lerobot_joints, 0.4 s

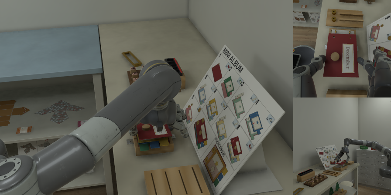R joints 44 79 100 93 -85 94 14, 615 178 89, -6 50 -87, 99 15 1, 95, tips 0 -62 176, 30 100 175, 0 57 178, -30 94 177. Torso joints 654. Base. Camera 612 -726 746, -1 86 -52, 100 0 -3
{"j1.pos": 44.1, "j2.pos": 79.3, "j3.pos": 100.0, "j4.pos": 93.4, "j5.pos": -85.1, "j6.pos": 93.5, "j7.pos": 14.0, "grip.pos": 63, "thumb_x.pos": 0.0, "thumb_y.pos": -62.0, "thumb_z.pos": 175.8, "index_x.pos": 30.3, "index_y.pos": 99.8, "index_z.pos": 174.7, "middle_x.pos": 0.0, "middle_y.pos": 56.8, "middle_z.pos": 178.3, "ring_x.pos": -30.3, "ring_y.pos": 94.5, "ring_z.pos": 176.6, "t1.pos": 654.1, "forward.pos": 0.0, "left.pos": 0.0, "turn_left.pos": 0.0}

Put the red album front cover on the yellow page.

{"j1.pos": 43.3, "j2.pos": 79.5, "j3.pos": 99.8, "j4.pos": 93.7, "j5.pos": -85.1, "j6.pos": 92.5, "j7.pos": 15.6, "grip.pos": 53, "thumb_x.pos": 0.0, "thumb_y.pos": -55.6, "thumb_z.pos": 175.9, "index_x.pos": 30.3, "index_y.pos": 100.0, "index_z.pos": 174.6, "middle_x.pos": 0.0, "middle_y.pos": 47.1, "middle_z.pos": 178.3, "ring_x.pos": -30.3, "ring_y.pos": 94.2, "ring_z.pos": 176.8, "t1.pos": 654.1, "forward.pos": 0.2, "left.pos": 0.0, "turn_left.pos": 0.0}
